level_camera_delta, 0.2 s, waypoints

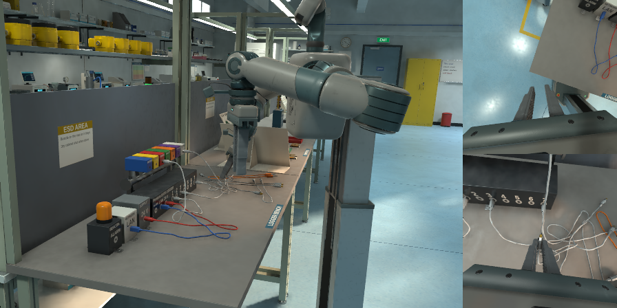R -19 510 1926, -40 91 15, 34 0 94, 13. L 30 256 1037, 0 100 0, -22 0 97, 27. Base. Camera 1405, 1 21 98, 100 -4 0

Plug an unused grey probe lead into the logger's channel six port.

R456523480504492516487 L500500500 B500500500
